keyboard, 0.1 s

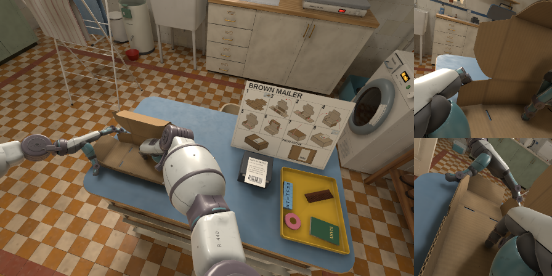R -184 708 412, -1 100 0, -86 0 51, 66, tips 22 -2 153, 22 116 155, 8 54 88. L -364 703 449, 72 67 -18, -31 8 -95, 119, tips 21 45 130, 30 -160 130, 5 -160 131. Base. Camera 730, 4 79 61, 100 -5 0

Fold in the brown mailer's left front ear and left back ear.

R> x15 middle 0 0 -1 L> r1 w1 index 0 -1 0 middle 0 5 3
